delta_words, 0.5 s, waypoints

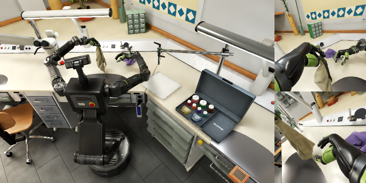R -274 1095 1538, -85 42 -30, -34 0 94, 33, tips 15 23 124, 24 71 125, 6 71 125, -10 40 66, -21 39 60. L -432 926 1531, 59 81 2, -30 24 -92, 0, tips 19 -54 119, 31 -56 126, 5 -43 120, -10 -43 56, -22 -42 51. Base. Camera 1235, -4 71 70, 100 6 0

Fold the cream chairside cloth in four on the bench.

R away 1 tipaway 0 close 1t500500500i500500500m500500500l500500500 L left 2 up 13 away 1 tipaway 1 cw 2 tipright 2t501479487i489519491m500507495r500500500l501501500 B500500500
